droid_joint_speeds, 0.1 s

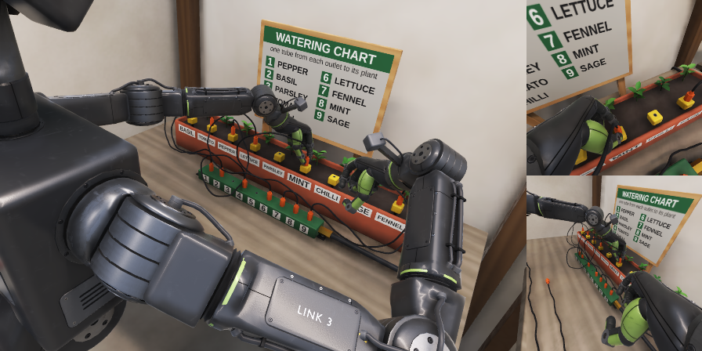R joints 46 62 -25 95 103 -79 -4, 468 -283 229, -21 40 -89, 82 56 6, 26, tips 16 18 107, 16 75 108, 6 44 74, -10 40 66, -22 39 59. L joints 80 -1 -77 41 68 -49 48, 684 -86 144, -5 -42 -91, -100 6 3, 0, tips 15 -37 124, 18 -59 125, 7 -45 63, -10 -43 56, -22 -42 51. Torso joints 414. Base. Camera -125 -467 664, 70 45 -56, 58 -81 8

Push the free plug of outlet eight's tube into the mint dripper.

[0.00, 0.00, 0.00, 0.00, 0.00, 0.00, 0.00, 0.73, 0.000, 0.000, 0.000, 0.000, 0.000, 0.000, 0.000, 0.000, 0.000, 0.000, 0.000, 0.000, 0.000, 0.000, 0.000, 0.00, -0.01, 0.00, -0.02, 0.00, 0.01, -0.01, 0.94, -0.003, 0.122, 0.020, -0.013, -0.126, 0.024, -0.005, -0.005, 0.027, 0.000, 0.006, 0.017, 0.005, 0.010, 0.021, 0.000, 0.000, 0.000, 0.00]
